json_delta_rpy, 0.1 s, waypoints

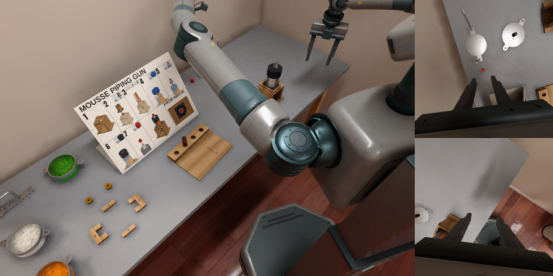R 573 -195 177, 0 0 -100, -64 -77 0, 74. L 811 313 162, -1 0 -100, -92 -38 1, 44. Base. Camera -221 516 888, 59 -15 -79, -29 -96 -3

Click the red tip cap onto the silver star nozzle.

{"right": {"position": {"x": 0.1, "y": 0.1, "z": 0.8}, "rotation": {"roll": 0.0, "pitch": 0.1, "yaw": 0.4}}, "left": {"position": {"x": 2.9, "y": 1.8, "z": -65.3}, "rotation": {"roll": 0.2, "pitch": -0.3, "yaw": 2.5}}, "base": {"forward": 0.4, "left": -0.1, "turn_left": 0.0}}
